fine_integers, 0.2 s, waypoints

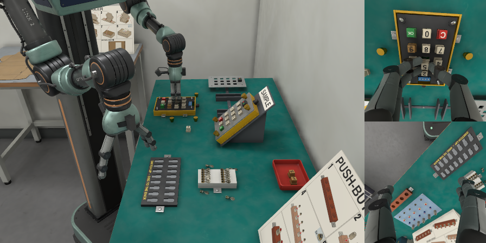R 476 -204 202, 0 0 -100, 0 100 0, 126, tips 0 -75 146, 12 74 147, -12 74 147. L 146 287 56, 0 0 -100, -66 75 0, 11, tips 0 14 145, 12 -14 147, -12 -14 147. Base. Camera 1002 -523 679, -60 59 -54, 72 70 -4
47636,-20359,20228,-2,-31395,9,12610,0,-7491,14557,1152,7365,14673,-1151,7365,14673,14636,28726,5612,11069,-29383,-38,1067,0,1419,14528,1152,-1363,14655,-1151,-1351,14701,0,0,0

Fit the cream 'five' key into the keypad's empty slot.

47628,-20348,20238,-1,-31405,2,12610,0,-7487,14560,1152,7360,14675,-1151,7360,14675,14651,28626,4664,11072,-29381,-39,0,0,1105,14404,1152,-1135,14581,-1152,-1045,14600,18,-34,3
